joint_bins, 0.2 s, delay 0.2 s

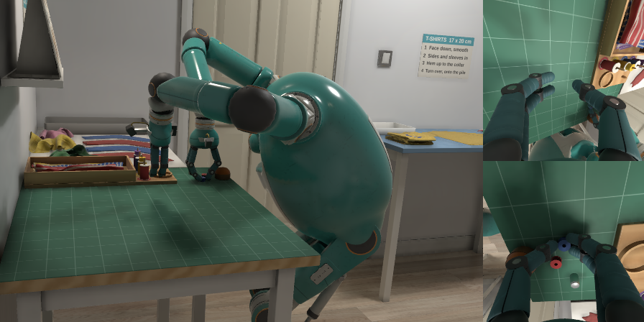R joints 148 35 -106 125 106 -56 93, 317 21 18, 0 0 -100, 95 30 0, 14, tips 0 -17 146, 12 12 147, -12 15 147. L joints 69 100 -29 128 -69 69 -20, 427 237 91, 14 -38 -92, 30 -86 40, 26, tips 0 22 145, 12 -21 146, -12 -21 146. Torso joints 350. Base. Camera 207 1540 412, 0 -98 -22, -100 -1 6

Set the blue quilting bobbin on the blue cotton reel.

128 128 128 128 128 128 128 0 128 131 127 128 125 127 128 126 127 128 128 128 128 128 128 128 54 128 128 128 128 128 128 128 128 128 128 128 128 128
